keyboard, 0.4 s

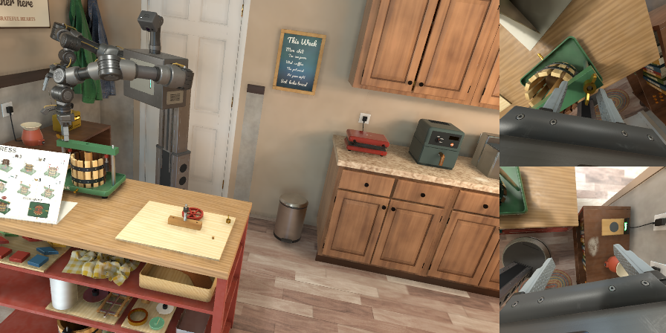R -1010 522 1991, -26 94 -22, -96 -27 -1, 110. L -826 652 1686, 0 100 0, -56 0 83, 55. Base. Camera 908, 5 38 92, 99 -13 0

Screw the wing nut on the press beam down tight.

L> d20 f1 s25
